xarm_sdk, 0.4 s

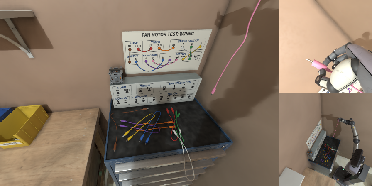R 536 -260 1680, 52 85 10, 85 -52 -5, 2, tips 14 28 90, 15 47 92, 5 38 52, -8 37 47. Base. Head 6 38. Camera 137 6 1529, 79 8 -61, 10 -100 0
arm.set_servo_cartesian([535.7, -259.9, 1680.2, -25.2, -83.5, -96.3])
arm.set_gripper_position(26)
arm.move_thumb(13.7, 27.7, 90.1)
arm.move_index(15.4, 47.3, 91.9)
arm.move_middle(5.5, 38.3, 52.4)
arm.move_ring(-8.3, 36.5, 47.0)
base.move(0.0, 0.0, 0.0)
head.move(5.7, 37.9)

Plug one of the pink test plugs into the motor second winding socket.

arm.set_servo_cartesian([535.6, -259.9, 1680.3, -25.2, -83.5, -96.3])
arm.set_gripper_position(0)
arm.move_thumb(13.7, 33.8, 88.1)
arm.move_index(16.5, 40.5, 88.2)
arm.move_middle(5.5, 38.3, 52.3)
arm.move_ring(-8.3, 36.6, 47.0)
head.move(5.6, 37.9)
